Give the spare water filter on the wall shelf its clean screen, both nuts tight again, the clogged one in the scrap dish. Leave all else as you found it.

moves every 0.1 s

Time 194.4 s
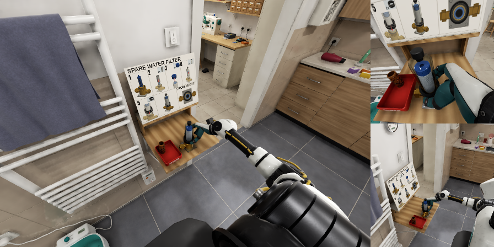C544 R509654384434571478469501595054t515512624i524581625m507581625r490540559l479539553e582610299 E465543

R500499495501526501500
R499498495500525501500r499501499l500501499
R499498495500526500500
R498499495500527500500
R498499495501528500500r500501499l500501499
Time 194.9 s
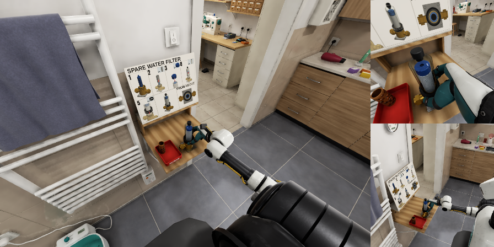C544 R509654384430571509513501599054t515512624i524581625m506581625r490541557l479540552e579620284 E465543

R498498495501530500500
R497498495500533500500
R496499496500538500500
R496499496500542500500
R495499496500546500500
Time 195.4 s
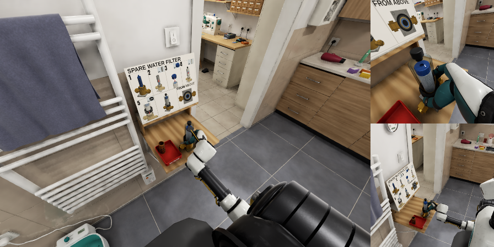C544 R509654383447571546566501575054t515512624i524581625m506581625r490542556l478541551e554634271 E465543

R494499496500551499500
R492499497500554499500
R491499498500555499500
R491499500500553500500
R492499501500549500500
